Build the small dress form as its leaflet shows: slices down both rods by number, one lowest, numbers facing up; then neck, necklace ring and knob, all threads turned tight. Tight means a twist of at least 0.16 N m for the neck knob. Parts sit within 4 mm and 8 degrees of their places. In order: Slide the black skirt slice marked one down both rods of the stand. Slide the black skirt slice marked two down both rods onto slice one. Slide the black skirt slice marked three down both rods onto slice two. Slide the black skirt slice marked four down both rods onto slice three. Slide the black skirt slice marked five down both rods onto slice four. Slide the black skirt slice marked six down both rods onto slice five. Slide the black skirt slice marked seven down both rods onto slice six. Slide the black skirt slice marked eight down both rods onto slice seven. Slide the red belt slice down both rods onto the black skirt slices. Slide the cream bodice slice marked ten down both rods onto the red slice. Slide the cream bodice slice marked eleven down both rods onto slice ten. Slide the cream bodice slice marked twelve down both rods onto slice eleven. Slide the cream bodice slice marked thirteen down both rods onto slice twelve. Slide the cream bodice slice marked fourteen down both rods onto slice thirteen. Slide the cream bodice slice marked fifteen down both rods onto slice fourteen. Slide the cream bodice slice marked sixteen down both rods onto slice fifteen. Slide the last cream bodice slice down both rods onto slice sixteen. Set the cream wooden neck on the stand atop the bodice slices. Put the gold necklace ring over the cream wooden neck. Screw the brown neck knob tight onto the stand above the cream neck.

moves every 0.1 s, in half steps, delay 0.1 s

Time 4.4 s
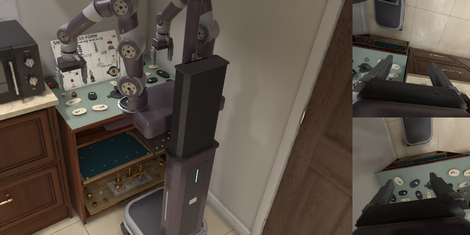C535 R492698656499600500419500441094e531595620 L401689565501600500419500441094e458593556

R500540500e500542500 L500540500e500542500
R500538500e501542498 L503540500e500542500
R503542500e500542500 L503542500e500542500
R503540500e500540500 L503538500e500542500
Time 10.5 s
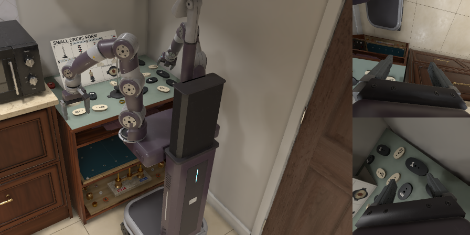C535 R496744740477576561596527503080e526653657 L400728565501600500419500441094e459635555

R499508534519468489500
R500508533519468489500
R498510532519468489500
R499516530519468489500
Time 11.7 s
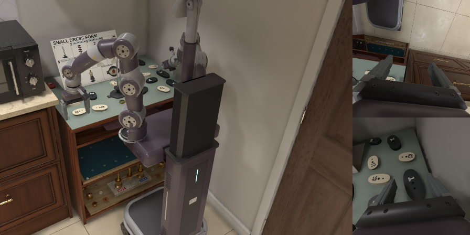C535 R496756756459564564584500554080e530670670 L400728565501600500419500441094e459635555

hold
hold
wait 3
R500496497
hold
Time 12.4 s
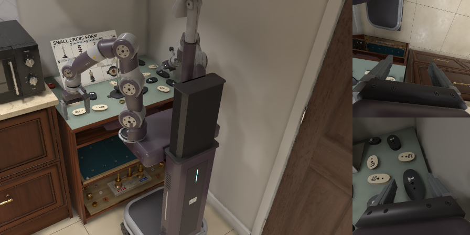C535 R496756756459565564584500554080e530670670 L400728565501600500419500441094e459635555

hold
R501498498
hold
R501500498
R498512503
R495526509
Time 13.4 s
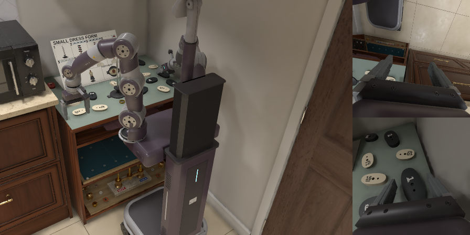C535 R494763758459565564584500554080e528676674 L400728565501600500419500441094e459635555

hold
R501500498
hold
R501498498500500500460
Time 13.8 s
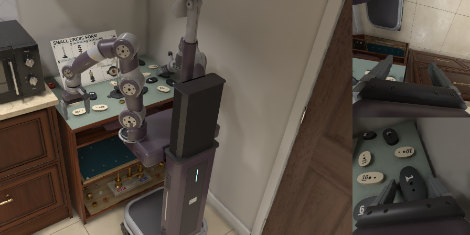C535 R494765758458564564584500554080e528678674 L400728565501600500419500441094e459635555

R501498498500500500460
R501498498500500500460
R501498498500500500490
R501498498500500500490
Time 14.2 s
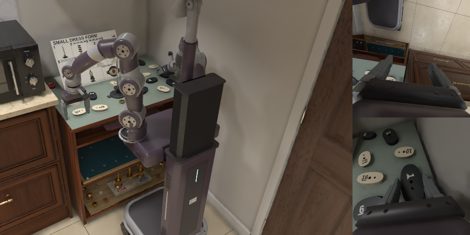C535 R494765758458564564584500554057e528678674 L400728565501600500419500441094e459635555

R501498498500500500490
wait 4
R500478500
R498458496
R490442480502494501500
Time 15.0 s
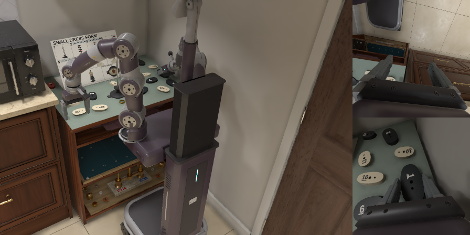C535 R494764758458564564584500554057e528677674 L400728565501600500419500441094e459635555

R481434462502486501500
R476436440502474501500
R473446423500466500500
R474452416499464502500
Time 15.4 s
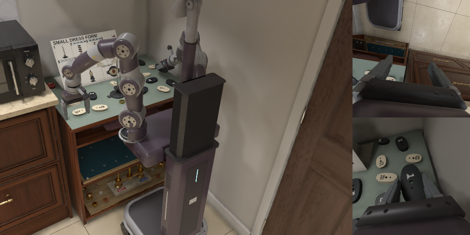C535 R491751751452563561578499562057e529666667 L400728565501600500419500441094e459635555

R475456415497462500500
R477458416497462500500
R480460418497464500500
R485470438497472500500
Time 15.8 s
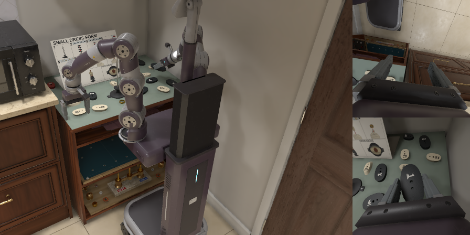C535 R486742734439564547560499580057e532656659 L400728565501600500419500441094e459635555

R491482460497480500500
R491482460499482502500
R490478454499480502500
R493482467497486500500
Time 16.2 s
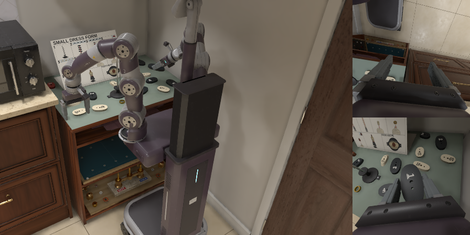C535 R483737723432564536546499589057e533652654 L400728565501600500419500441094e459635555

R498492486
R500500497500498500500
hold
R501498498
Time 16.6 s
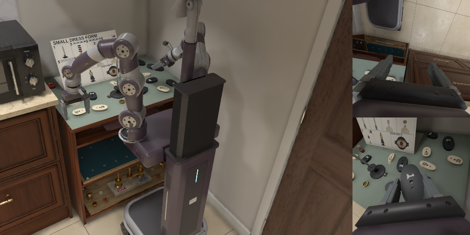C535 R482735719430564531540500592057e533650652 L400728565501600500419500441094e459635555

B501500500
B510500500
B525501500
B538501499
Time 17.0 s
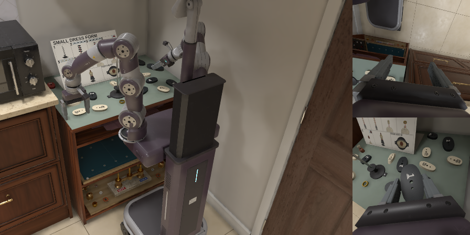C535 R482734719430564531540500592057e532650653 L400728565500600500419500441094e458635557

B544501499
B541501500
B529500500
B512500500
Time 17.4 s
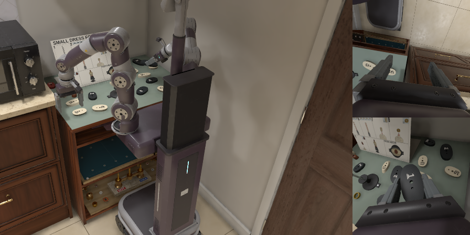C535 R470735735430565531540500592057e522650667 L388728580501600499419500441094e447635570

hold
hold
L500500500
hold
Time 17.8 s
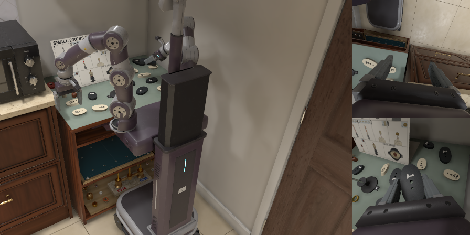C535 R470734735430564531540500591057e520650669 L388728581500600500419500441094e446635572

hold
hold
hold
R493488489500492500500
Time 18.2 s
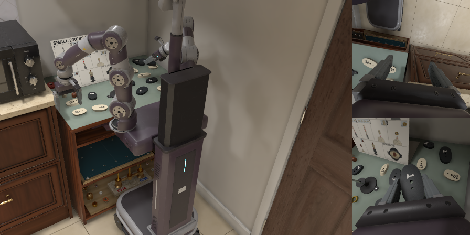C535 R469735736430564531540500592057e520650669 L387728582501600500419500441094e446635573

R481476482502484501500
R468464475500478503500
R463454469500472503500
R458446462500466503500
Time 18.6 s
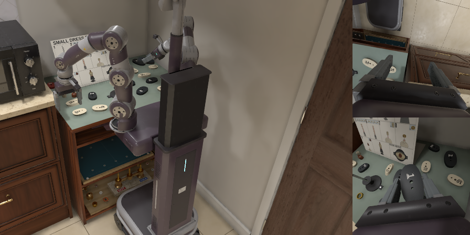C535 R465731733427564524531500595057e519649668 L387728582501600500419500441094e446635573

R455442457499462502500
R453438456499462502500
R453438456499462502500
R454436454499460502500
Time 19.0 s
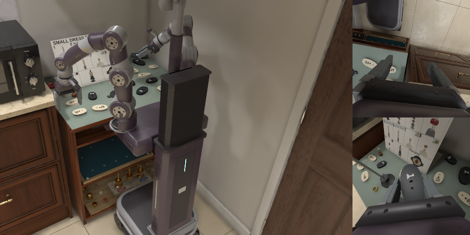C535 R455719725423564505506500600057e517647665 L387728582501600500419500441094e446635573

R454434454499460502500
R454434454500460500500
R456434453500462500500
R457434451498462499500
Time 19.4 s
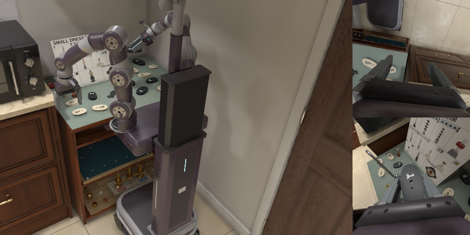C535 R445705715425564483477500597057e513646665 L387728582501600500419500441094e446635573

R460436454498462499500
R471454465499472502500
R481468475499482502500
R484468475499482502500
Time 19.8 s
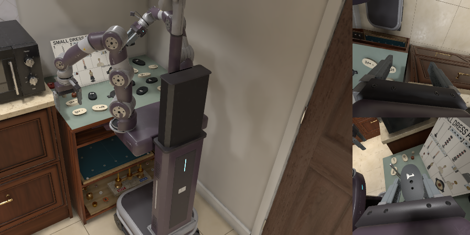C535 R437693706433565465454501589057e508648666 L387728582501600500419500441094e446635573

R481464472500480500500
R486476479500486500500
hold
R502496497
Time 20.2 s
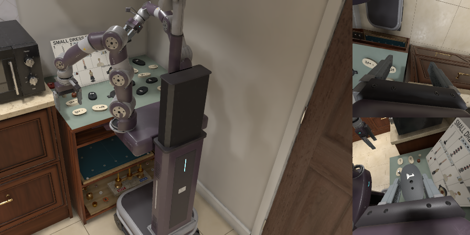C535 R433688701438565457443501582057e504650668 L387728582501600500419500441094e446635573

hold
hold
hold
R496498479
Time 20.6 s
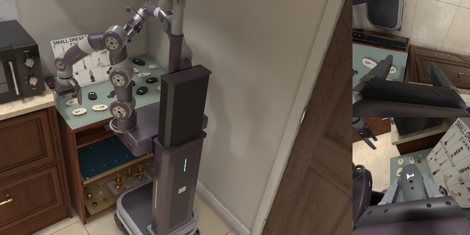C535 R433687701438565456443501582057e505650668 L387728582501600500419500441094e446635572

R489498456
R483502434503500500500
R484508427
R491508447
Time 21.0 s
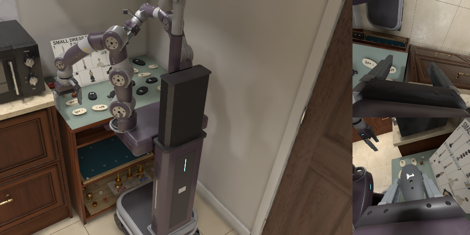C535 R430688691438565457443500582057e505646661 L387728582501600500419500441094e446635572

R497506475
R499512489
R499518489
R500512490
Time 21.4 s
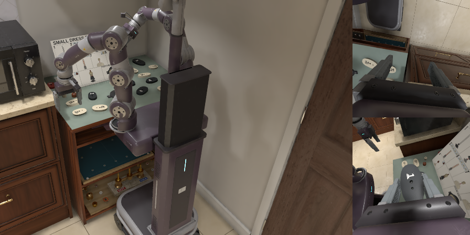C535 R428691685438565457443500582057e506644656 L387728582501600500419500441094e446635573

hold
hold
hold
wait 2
R500498497
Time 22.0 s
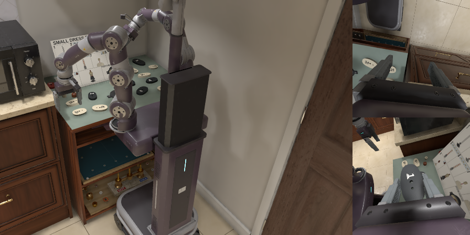C535 R428692684438565457443500582057e506643656 L387728582501600500419500441094e446635573

R497498498
R498502499
R501506498502500501500
R504510498
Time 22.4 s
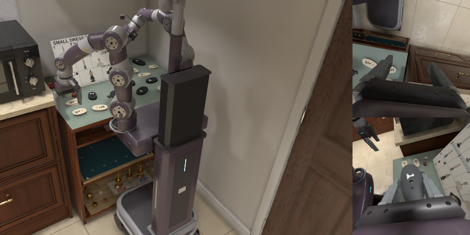C535 R428693684438565457443500582057e506644656 L387728582501600500419500441094e446635573

R504512498
R501508498
hold
hold
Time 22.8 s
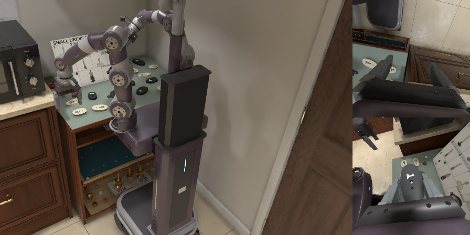C535 R428695684438565457443500582057e506644656 L387728582501600500419500441094e446635572

R503498500
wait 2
R503498500
hold
R504498498
hold
R503498500
hold
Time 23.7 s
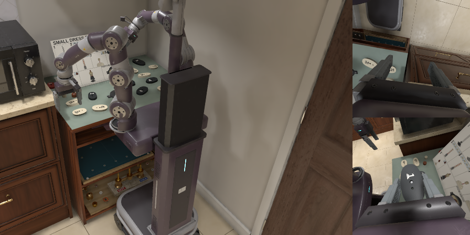C535 R428695684438565457443499582057e506644656 L387728582501600500419500441094e446635572

R503506500
R503518500
R503528500
R504536498
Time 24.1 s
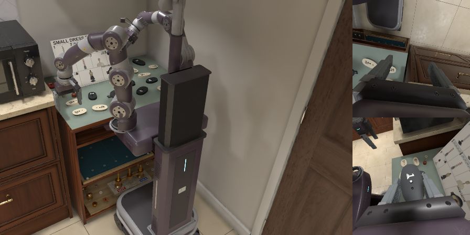C535 R428697684437565457443499582057e506644656 L387728582501600500419500441094e446635572

R504544498
R503552500
R503564500
R504578498
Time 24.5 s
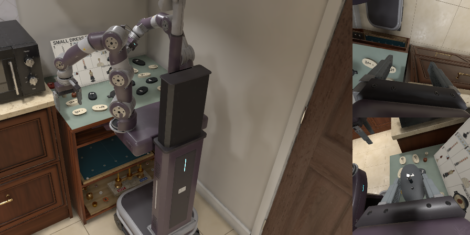C535 R428708684438565457443500582057e504646658 L387728582501600500419500441094e446635572

R502586497
R502588497
R504588498
R504588498500500500500
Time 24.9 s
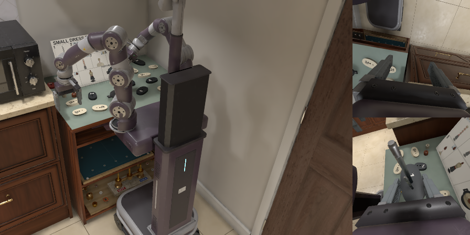C535 R428727684438565457443499582057e500651663 L387728582501600500419500441094e446635573

R504588498
R504588495
R504574495
R505554496
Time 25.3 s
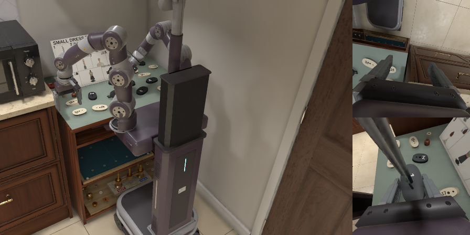C535 R428746684438565457443499582057e495659670 L387728582501600500419500441094e446635572

R505530496
R505514496
R504506495498500499517
hold
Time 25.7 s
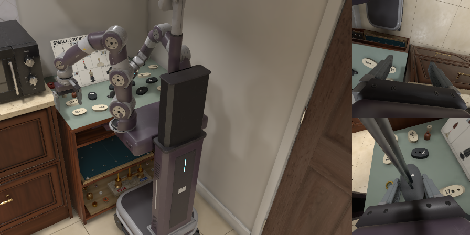C535 R428753684437566458443499582058e493663673 L387728582501600500419500441094e446635572

hold
hold
hold
hold
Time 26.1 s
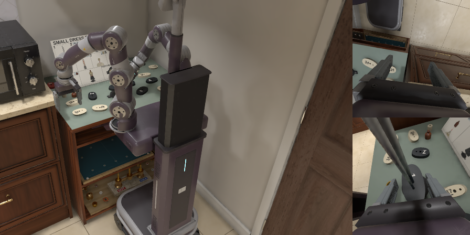C535 R428753684438566457443500583074e493664673 L387728582501600500419500441094e446635572

hold
R515484509
R527470521
R536460538500506500500
R537460557500512500500
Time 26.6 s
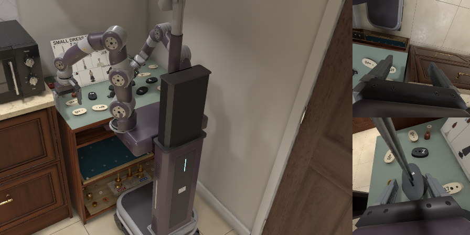C535 R431750686438566457444500583074e495662673 L387728582501600500419501441094e446635573

R530470582501522498500
R520482602501532496500
R513490607499538494500
R511494607501540496500
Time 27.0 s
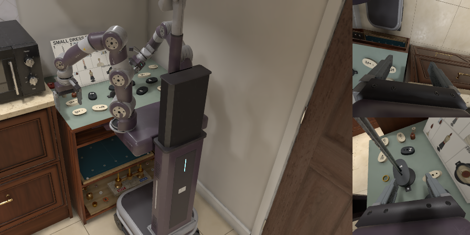C535 R437744703433567468457500590074e502660676 L387728582501600500419501441094e446635572

R509496606501540496500
R509498606500540497506
R509498606501540498500
R512500605502540497500
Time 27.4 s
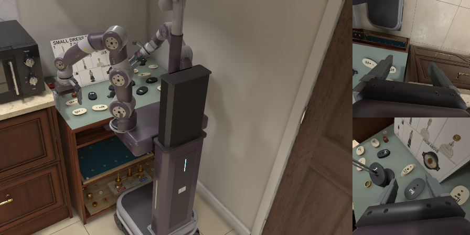C535 R439743725428568487484502599078e504664682 L387728582501600500419501441094e446635572

R511500603502540497500
R513500601502540497500
R514500599503540500500
R514502599503542500500
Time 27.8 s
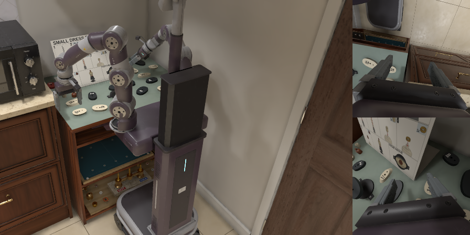C535 R442743748429570507513502599080e505669687 L387728582501600500419500441094e446635572

R517504599503542500500
R518504595504540501500
R517504592506540502500
R518506590506542502500
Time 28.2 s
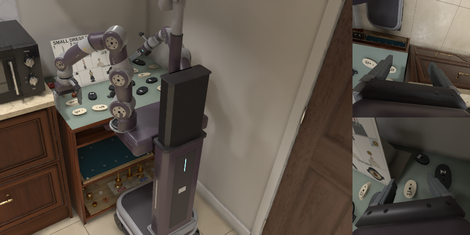C535 R445744768434569528540502591080e505676693 L387728582501600500419500441094e446635572

R521512587508540503500
R523516581508538503500
R519514558505530504500
R511514534505518504500
